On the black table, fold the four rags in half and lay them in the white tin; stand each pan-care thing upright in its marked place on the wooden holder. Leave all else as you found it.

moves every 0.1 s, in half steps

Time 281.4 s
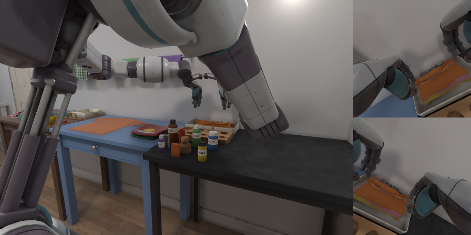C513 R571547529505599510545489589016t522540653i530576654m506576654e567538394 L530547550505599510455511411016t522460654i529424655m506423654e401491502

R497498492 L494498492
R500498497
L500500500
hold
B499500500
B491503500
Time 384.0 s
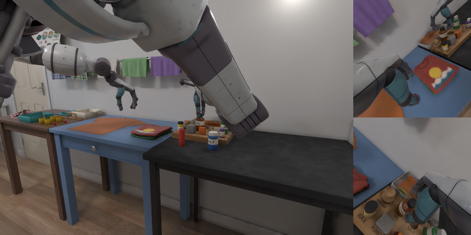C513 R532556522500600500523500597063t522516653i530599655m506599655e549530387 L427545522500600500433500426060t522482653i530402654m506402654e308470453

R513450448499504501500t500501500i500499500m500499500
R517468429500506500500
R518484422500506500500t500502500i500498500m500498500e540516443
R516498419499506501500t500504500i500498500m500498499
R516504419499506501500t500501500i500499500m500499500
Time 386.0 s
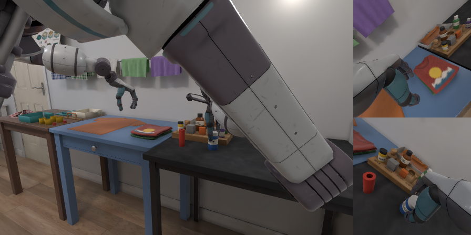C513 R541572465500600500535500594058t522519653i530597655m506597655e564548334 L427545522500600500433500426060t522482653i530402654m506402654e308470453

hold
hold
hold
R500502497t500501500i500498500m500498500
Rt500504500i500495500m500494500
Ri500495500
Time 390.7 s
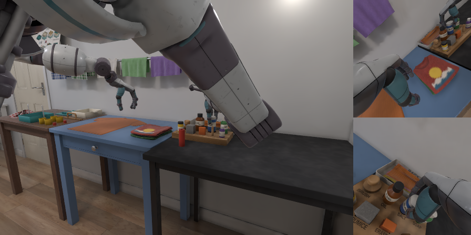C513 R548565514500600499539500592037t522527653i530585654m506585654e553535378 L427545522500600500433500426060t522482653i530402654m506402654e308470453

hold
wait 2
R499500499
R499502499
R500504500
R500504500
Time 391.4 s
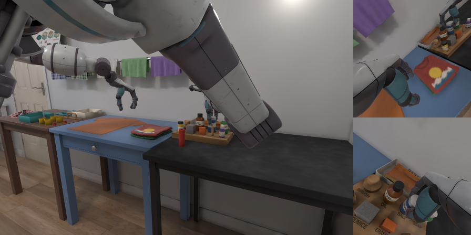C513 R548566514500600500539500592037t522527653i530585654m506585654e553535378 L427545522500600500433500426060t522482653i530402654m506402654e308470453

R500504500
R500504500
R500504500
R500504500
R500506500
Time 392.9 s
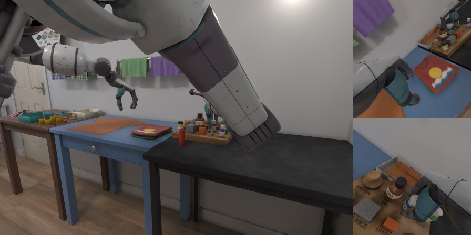C513 R548571513501600500539500592037t522527653i530585654m506585654e552537377 L427545522500600500433500426060t522482653i530402654m506402654e308470453

R500504500
R500506500
R500500500
hold
hold
hold
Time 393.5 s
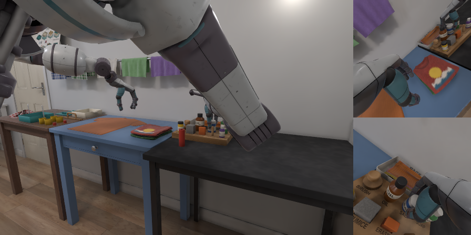C513 R548571513500600499539500592037t522527653i530585654m506585654e552537377 L427545522500600500433500426060t522482653i530402654m506402654e308470453

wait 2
Rt502516497i499489497m500494498
Rt500504500i500497500m500499500
Rt500499500i500501500m500501500
hold
Ri500501500m500501500
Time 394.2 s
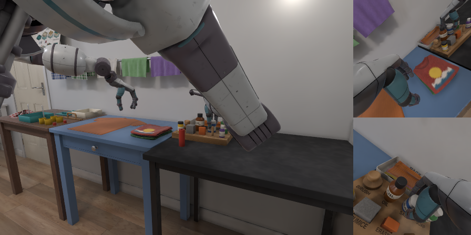C513 R548571514500600500539500592041t522525653i530587655m505587655e552537377 L427545522500600500433500426060t522482653i530402654m506402654e308470453

Rt500499500
Rt500497500i500503500m500504500
Rt500492500i500509499m500509499
Ri500510499m500509499
Rt500497500i500506500m500505500
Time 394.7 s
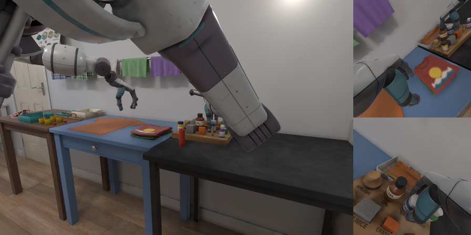C513 R548571513501600500539500592056t522519653i530595654m505595654e552537377 L427545522500600500433500426060t522482653i530402654m506402654e308470453

hold
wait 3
R500492500
R500482500
R500472500
R500464500500502503500
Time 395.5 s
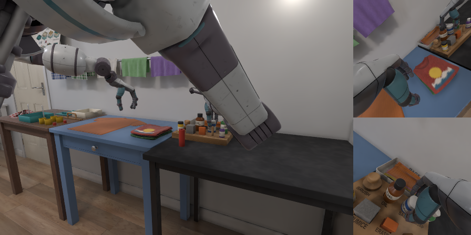C513 R548568514501600500539500592057t522519653i530597655m505597655e552536378 L427545522500600500433500426060t522482653i530402654m506402654e308470453

R497454497
R494448492
R480452475500502500500
R466460458t500503500i500498500m500498500
R455474446499502499500i500499500m500499500
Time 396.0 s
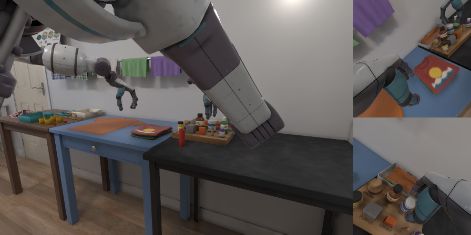C513 R545557510499600500540500592057t522519653i530596655m505597655e554535376 L427545522500600500433500426060t522482653i530402654m506402654e308470453

R450484445499504499500t500508500i500496500m500498500e504518473
R445494448t500502500i500497500m500497500e500520475
R441498452499502501500t500504500i500495500m500495500e494520480
R438500455499502501500t500499500i500499500m500499500
R438500455497504500500t500507499i500495499m500498499
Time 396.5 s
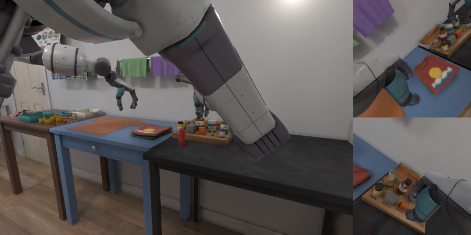C513 R530553495500600501543499590046t522525653i530591655m505592654e554541370 L427545522500600500433500426060t522482653i530402654m506402654e308470453

R436500453t500499500i500499500m500498500
R436502453499502501500t500501500i500499500m500499500
R438508455499502501500t500507499i500495499m500497499
R439518456t500499500i500499500m501500500e483522486
R441526458499502499500t500504500i500497500m500498500e484522484
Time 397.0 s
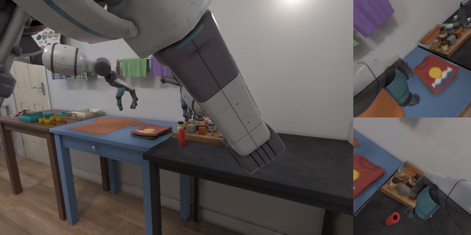C513 R515554484499600501545500589037t522530652i530587654m505589654e549548365 L427545522500600500433500426060t522482653i530402654m506402654e308470453

R446534460t499496501i500503501m500500501
R462540473
R477546486499500501500
R492546494t500499500
R499542499
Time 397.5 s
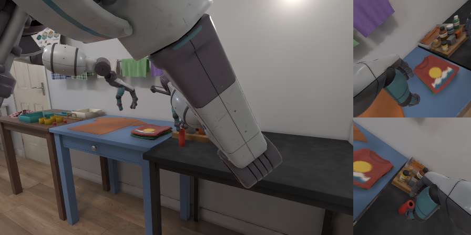C513 R505565477500600500546500589042t521527653i530589655m506589655e545554360 L427545522500600500433500426060t522482653i530402654m506402654e308470453

R501532501
R500522500
R499512499
hold
hold
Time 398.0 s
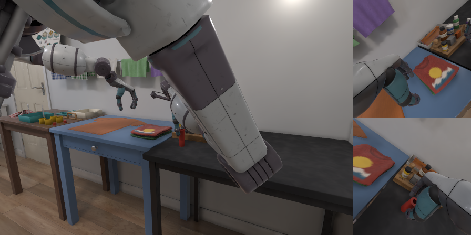C513 R505570477499600500545500589042t521527653i530589655m506589655e544555358 L427545522500600500433500426060t522482653i530402654m506402654e308470453

hold
Rt500503500i500496500m500496500
Rt500505500i500495500m500495500
Ri500495500m500495500
Rt500504500i500495500m500495500
Rt500504500i500495500m500495500
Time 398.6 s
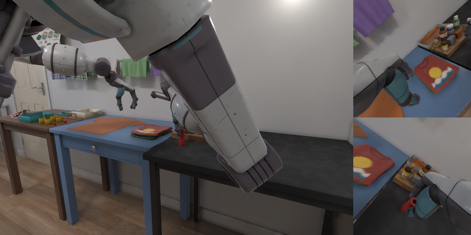C513 R505570477499600500545500589030t521532653i530582655m506582655e544555358 L427545522500600500433500426060t522482653i530402654m506402654e308470453

Ri500494500m500495500
Rt500504500i500494500m500495500
Rt500504500i500494500m500495500
Rt500499500i500499500m500495500
Rt500504499i500496499m500499499
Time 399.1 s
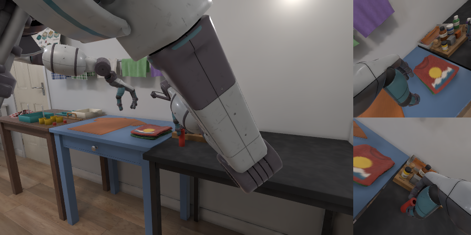C513 R505570477500600500545500589023t521533654i530577655m506576655e544555358 L427545522500600500433500426060t522482653i530402654m506402654e308470453

R500502500t501512497i500493497m500498498
Rt501518496i500490497m500497498
hold
Rm501495498
Ri499490497m501494498
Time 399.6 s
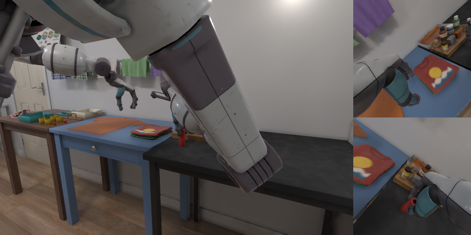C513 R505570477499600500545500589020t521537653i531576655m506577654e544555358 L427545522500600500433500426060t522482653i530402654m506402654e308470453

Rt502515496
hold
hold
R500492500t502516495i499489496
R500484500t502517495
R500474500m500493497
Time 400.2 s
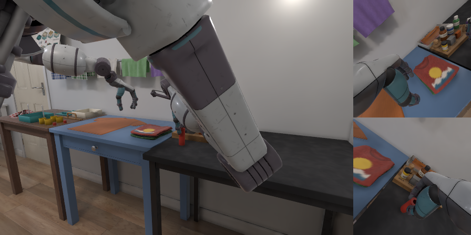C513 R505568477500600500545500589019t521537653i530576654m506577654e545555358 L427545522500600500433500426060t522482653i530402654m506402654e308470453

R500466500e507486516
R500456500e510482521
R501448501
R508442503
R520438506499500499500
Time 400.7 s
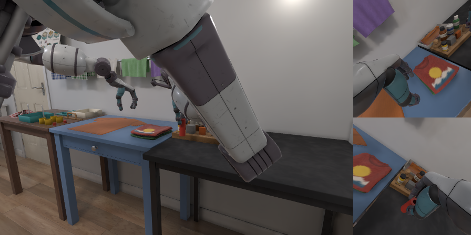C513 R505557477500600500545500589019t521536653i529575654m506577654e546551363 L427545522500600500433500426060t522482653i530402654m506402654e308470453

R537444511499500496500
R549456516
R559466520
R564472521e531472506
R565474523e531470503
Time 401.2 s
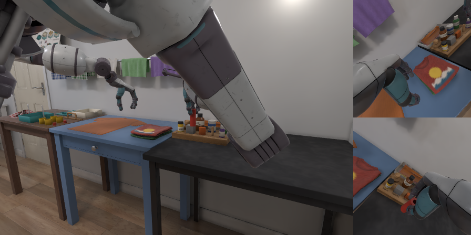C513 R518546481501600500545500589019t521537653i529575654m506577654e553544367 L427545522500600500433500426060t522482653i530402654m506402654e308470453

R565478523
R566484524
R566492527
R564496533
R562498534
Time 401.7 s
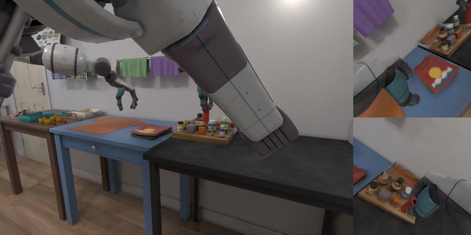C513 R538542489501600499545500589019t521537653i529575654m506577654e558538368 L427545522500600500433500426060t522482653i530402654m506402654e308470453

R554504531
R545510525
R528518517
R511528506
R500528500
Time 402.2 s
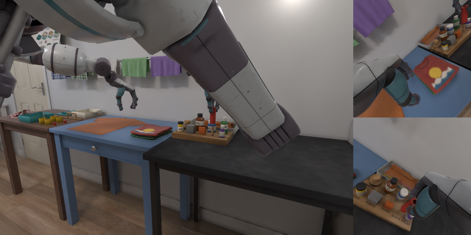C513 R546547494501600499545500589019t521537653i529575654m506577654e559537369 L427545522500600500433500426060t522482653i530402654m506402654e308470453

R500520500e503504492
R500510500
hold
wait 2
R499502501
R500504500
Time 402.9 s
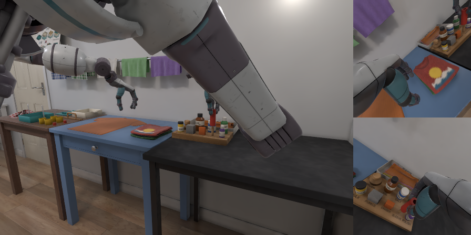C513 R546549494502600500546499589019t521537653i529575654m506577654e559537367 L427545522500600500433500426060t522482653i530402654m506402654e308470453

R500504500
R500504500
R500504500
R500506500
R500504500
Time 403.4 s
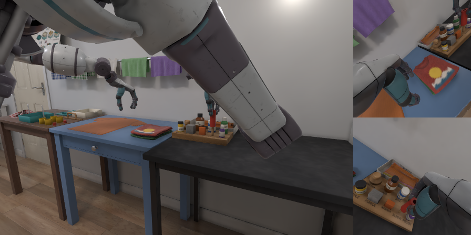C513 R546550494501600500546500589019t521537653i529575654m506577654e559538367 L427545522500600500433500426060t522482653i530402654m506402654e308470453

R500504500
R500504500
R500504500
R499504501
R499504501
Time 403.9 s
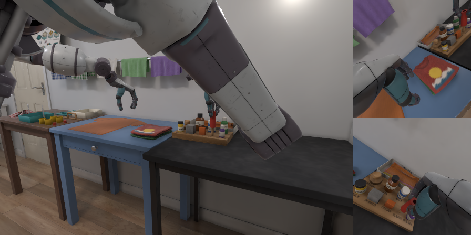C513 R546551494501600500546500589019t521537653i529575654m506577654e559538367 L427545522500600500433500426060t522482653i530402654m506402654e308470453

R500506500
R500508500
R500510500
R500512500
R500512500
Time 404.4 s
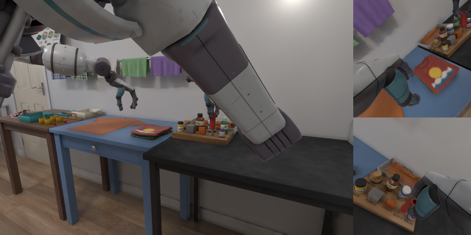C513 R545554494501600500545500589019t521537653i529575654m506577654e558539366 L427545522500600500433500426060t522482653i530402654m506402654e308470453

R501512499
R500512500
R500512500
R500512500
R500512500
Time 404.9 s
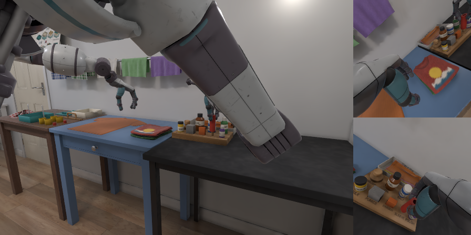C513 R545557494501600500545500589019t521537653i529575654m506577654e558540365 L427545522500600500433500426060t522482653i530402654m506402654e308470453

R500512500
R500510500
R500510500
R500512500
R500512500
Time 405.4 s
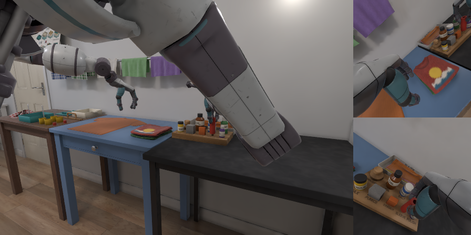C513 R545560494501600500546500589019t521537653i529575654m506577654e557542364 L427545522500600500433500426060t522482653i530402654m506402654e308470453

R500510500
R500508500
R500508500
R500506500
R500504500
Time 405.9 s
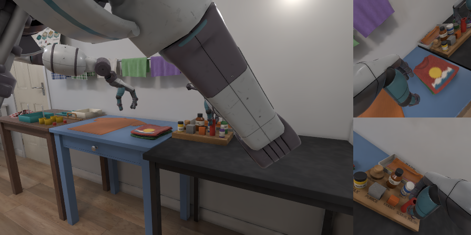C513 R546562494501600500546500589019t521537653i529575654m506577654e557542364 L427545522500600500433500426060t522482653i530402654m506402654e308470453

R500504500
R500504500
R500504500
R500504500
R500506500
R500508500
R500500500
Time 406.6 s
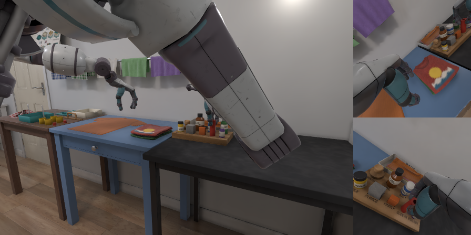C513 R546563494502600500545499589019t521537653i529575654m506577654e557543363 L427545522500600500433500426060t522482653i530402654m506402654e308470453

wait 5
Rt501509498i500495499m500497499
Rt499500500i500499500m500499500
Rt500499500i500501500m500501500
hold
Rt501500500i500501500m500501500
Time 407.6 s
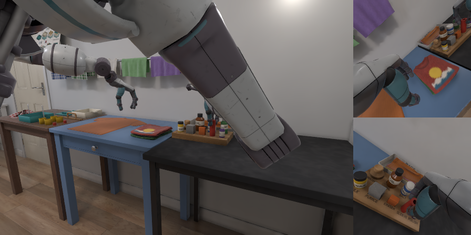C513 R546563494501600500545500589023t521534653i530577655m505578654e557543363 L427545522500600500433500426060t522482653i530402654m506402654e308470453

Rt500499500i500501500m500501500
Rt500495500i500506500m500506500
Rt500491500i500511500m500510500
Ri500511500m500509500
Rt500497500i500506500
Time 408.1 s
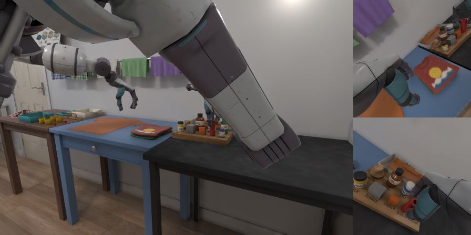C513 R546563494501600500545500589042t521526653i530588655m505588654e557543363 L427545522500600500433500426060t522482653i530402654m506402654e308470453

Ri500502500
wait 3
R500490500
R500478500
R500464500
R500454497500500503500
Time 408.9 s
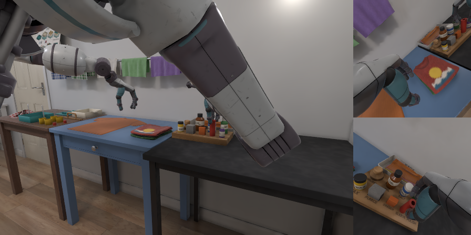C513 R546559494501600500546499589042t521527653i530589655m505589654e557542364 L427545522500600500433500426060t522482653i530402654m506402654e308470453

R503442489501498501500
R507438479t500499500i500501500m500502500
R513444462501496499500t500495500i500505500m500505500
R517454449503496500500t500499500i500501500m500501500
R520464438504496499500t500497500i500503500m500503500e535494448
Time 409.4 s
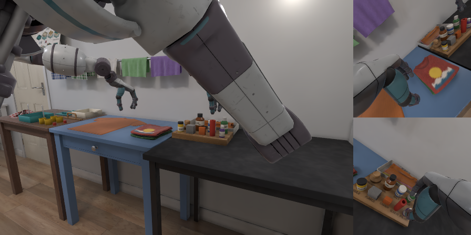C513 R548545487502600502543497590048t521524653i530592655m505592654e562539361 L427545522500600500433500426060t522482653i530402654m506402654e308470453

R520470435504494499500t500495500i500505500m500505500
R520474432503494497500t500491500i500509500m500509500
R518478431501494499500t500489500i500511500m500510500
R518480431504496499500t500488500i500511500m500511500
R518484431504496499500t500488500i500511500m500511500
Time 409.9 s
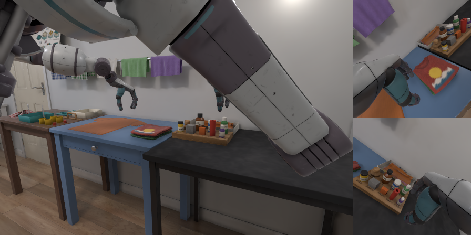C513 R553537469504600507539492592071t521512653i530604655m505604655e570538344 L427545522500600500433500426060t522482653i530402654m506402654e308469453

R516490436503496500500t500489500i500511500m500511500
R513494448503496500500t501490500i500510500m501510500
R510498462501496499500
R506500475
R503500486t500499500m500501500
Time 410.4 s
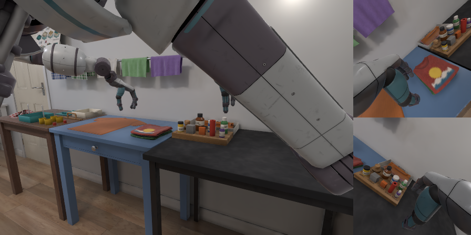C513 R556536457505599510536489593098t522499653i530617655m506617655e574538330 L427545522500600500433500426060t522482653i530402654m506402654e308469453

hold
R500500500
hold
hold
hold
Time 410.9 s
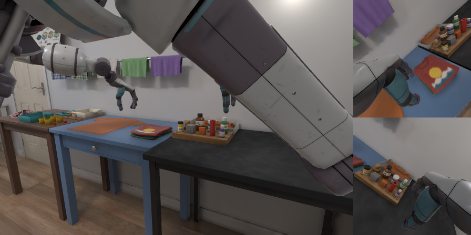C513 R556536456505599510536489593099t521498653i530617655m506617655e574538330 L427545522500600500433500426060t522482653i530402654m506402654e308469453

hold
hold
hold
hold
hold
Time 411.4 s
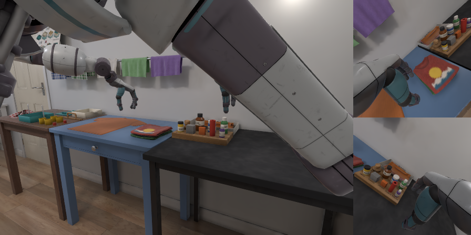C513 R556536456505599510536490593099t521498653i530617655m506617655e574538330 L427545522500600500433500426060t522482653i530402654m506402654e308469453

done
